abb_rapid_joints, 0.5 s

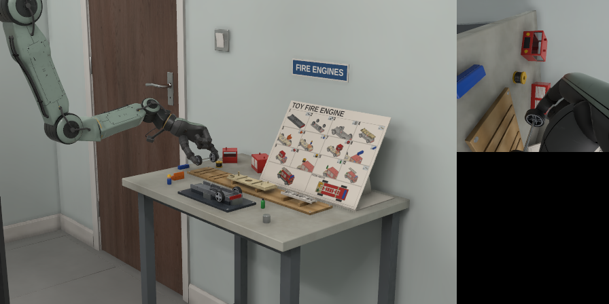R joints -3 13 86 -48 -61 -5, 671 -143 61, 0 -77 -64, 100 -1 1, 50, tips 19 8 149, 19 102 150, 8 53 78, -13 49 70. Torso joints 683. Base. Camera -754 -1954 648, 63 74 -24, 76 -65 0
MoveAbsJ [-2.6,12.5,86.1,-47.6,-60.6,-4.8], vmax, fine, tool0;
g_MoveTo 50.5;
Set_thumb [19.1,7.9,148.5];
Set_index [19.4,102.2,149.9];
Set_middle [7.8,52.6,78.3];
Set_ring [-13.1,49.0,70.3];
Set_torso [683.0];
Set_base [0.0,0.0,0.0];

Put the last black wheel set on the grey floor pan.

MoveAbsJ [-1.3,11.3,89.5,-46.1,-61.3,-7.5], vmax, fine, tool0;
g_MoveTo 35.8;
Set_thumb [19.7,25.3,147.6];
Set_index [20.5,86.3,149.3];
Set_middle [7.8,53.6,75.7];
Set_ring [-13.8,52.1,67.3];
